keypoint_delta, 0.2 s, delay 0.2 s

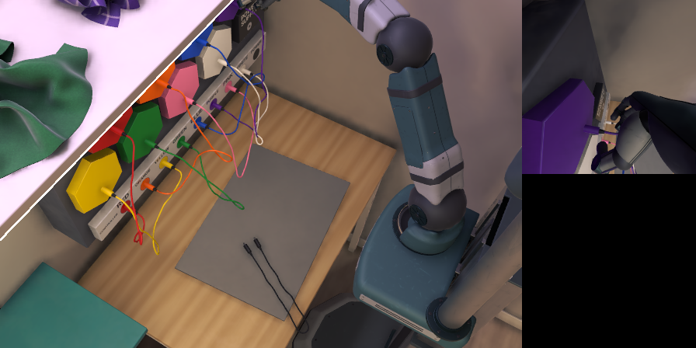R -22 906 1112, -72 69 0, 54 56 63, 29, tips 16 17 109, 16 78 110, 6 44 78. Base. Camera 1493, 1 83 55, 100 -1 0

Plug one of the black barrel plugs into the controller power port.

R595500436494497514507504517t499495502i499504502m500500497 B500500500
